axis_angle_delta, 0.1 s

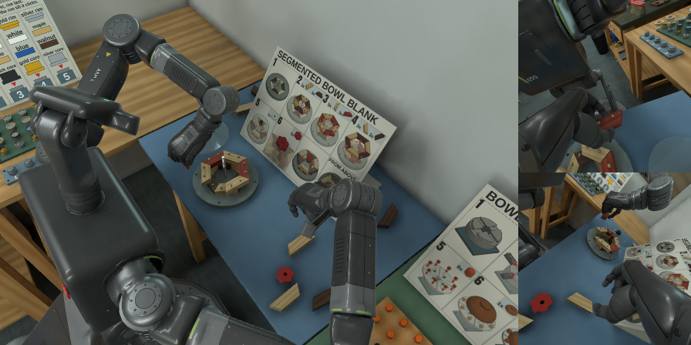R 423 -202 127, 0 0 -100, -3 100 0, 22, tips 15 22 124, 15 73 125, 6 44 74, -10 40 66, -21 39 59. L 304 164 99, 0 28 -96, 99 10 3, 11, tips 15 -28 124, 16 -63 125, 7 -45 63, -10 -43 56, -22 -42 51. Base. Camera 59 -530 931, 36 50 -79, 80 -59 -1

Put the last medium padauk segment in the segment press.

right position: 0.0 0.0 0.0; gripper: 2.2; thumb: 0.0 -0.1 0.0; index: 0.0 0.0 0.0; middle: 0.0 0.0 -0.1; ring: 0.0 0.0 0.0; little: 0.0 0.0 0.0
left position: 0.0 -4.0 1.1; rotation: -0.04 -0.05 1.00 8.1; gripper: 0.0; thumb: 0.1 -1.4 -0.4; index: 0.1 1.3 -0.4; middle: 0.0 0.0 0.0; ring: 0.0 0.0 0.0; little: 0.0 0.0 0.0
base: 0.0 0.0 0.0
